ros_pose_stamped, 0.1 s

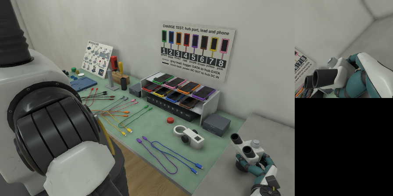R 557 -312 905, 43 90 -11, 90 -43 0, 64, tips 14 10 125, 20 89 126, 3 89 125, -13 88 122, -27 85 110. Base. Camera 4 -440 1442, 51 68 -52, 78 -62 -4
pose: {position: {x: 0.5574, y: -0.3123, z: 0.9050}, orientation: {x: -0.630, y: -0.396, z: -0.566, w: 0.355}}
gripper: {position: 0.0640}
thumb: {thumb_x: 0.0140, thumb_y: 0.0104, thumb_z: 0.1245}
index: {index_x: 0.0199, index_y: 0.0893, index_z: 0.1259}
middle: {middle_x: 0.0030, middle_y: 0.0895, middle_z: 0.1251}
ring: {ring_x: -0.0131, ring_y: 0.0882, ring_z: 0.1216}
little: {little_x: -0.0273, little_y: 0.0850, little_z: 0.1104}
base: {forward: 0.0000, left: 0.0000, turn_left: 0.000}

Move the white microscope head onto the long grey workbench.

pose: {position: {x: 0.5612, y: -0.3317, z: 0.8968}, orientation: {x: -0.632, y: -0.392, z: -0.567, w: 0.353}}
gripper: {position: 0.0493}
thumb: {thumb_x: 0.0206, thumb_y: 0.0444, thumb_z: 0.1174}
index: {index_x: 0.0207, index_y: 0.0737, index_z: 0.1253}
middle: {middle_x: 0.0040, middle_y: 0.0738, middle_z: 0.1231}
ring: {ring_x: -0.0120, ring_y: 0.0842, ring_z: 0.1216}
little: {little_x: -0.0278, little_y: 0.0864, little_z: 0.1094}
